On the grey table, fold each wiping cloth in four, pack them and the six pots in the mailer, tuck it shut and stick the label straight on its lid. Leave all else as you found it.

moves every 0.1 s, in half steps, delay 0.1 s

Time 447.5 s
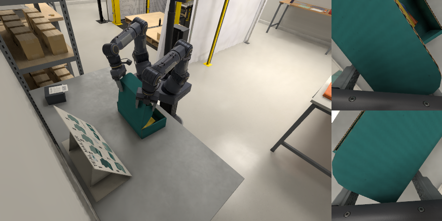C543 R451666472528594481482486403080e465601554 L486666429487598511599514497079e532604489

R521510518485500518497 L521510522491500519500
R519512517483500517500 L519512519490500521500
R519514517483500517500 L519514517493502519500
R519516519485498518500 L519514517493504519500
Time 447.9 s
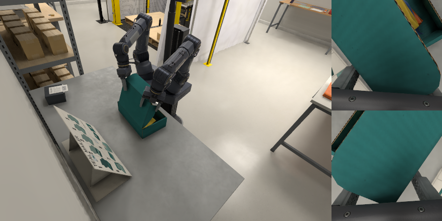C543 R456669476516594470484472405077e471596564 L490668433473596504596528495079e544598497

R519516517485498516500 L517516517493502519500
R519518517485498516500 L517516517491502519500
R517518517485500516500e531498532 L515514517493502517500
R510512512492500511503 L510508512496502510500
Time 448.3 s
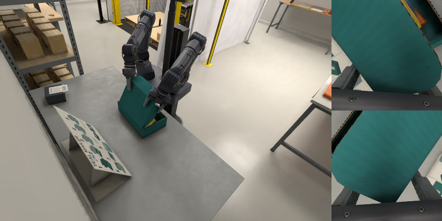C543 R459672479505591459490459409077e476594573 L494672436460592499591540491079e552596502

R505504507
hold
L499500504500500500500
R500500502500500500497 L499500504
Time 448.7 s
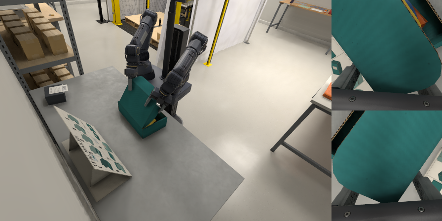C543 R460673480501590457491457410080e479594576 L495673436457590499590542490079e554596504

hold
R500500502500500500509
hold
hold
